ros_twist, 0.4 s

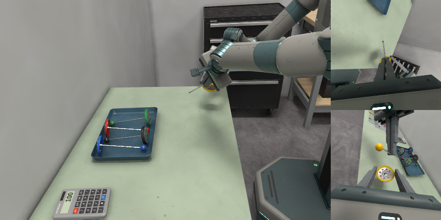R 548 139 115, 34 77 -54, 93 -19 31, 66. L 563 207 153, 25 -69 -67, 53 -48 70, 4. Camera 508 1147 609, 20 -83 -52, -98 -19 -7

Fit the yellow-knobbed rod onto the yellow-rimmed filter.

right_twist: {linear: {x: -0.001, y: -0.001, z: 0.000}, angular: {x: 0.00, y: 0.00, z: 0.00}}
right_gripper: {position: 0.056}
left_twist: {linear: {x: -0.080, y: -0.045, z: 0.107}, angular: {x: -1.10, y: 0.87, z: 0.44}}
left_gripper: {position: 0.000}
